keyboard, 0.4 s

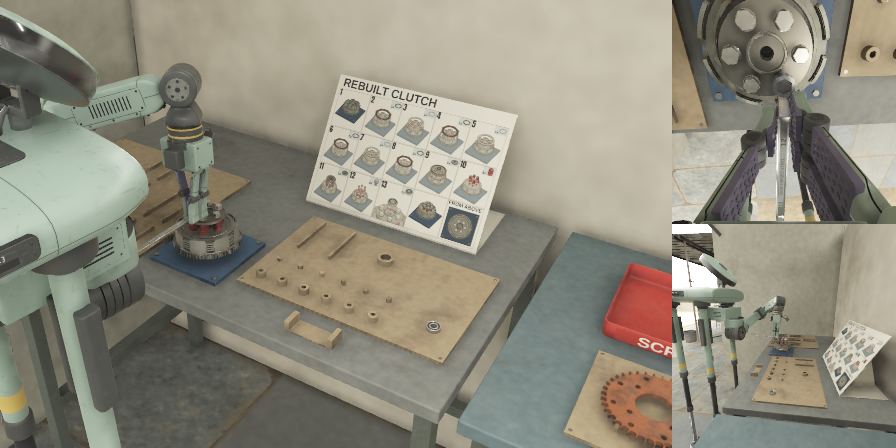R -255 733 1205, 4 99 -13, 86 -10 -51, 10. Base. Camera 856, 1 53 85, 100 -3 0

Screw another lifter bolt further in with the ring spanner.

> a7 w17 e50 x10
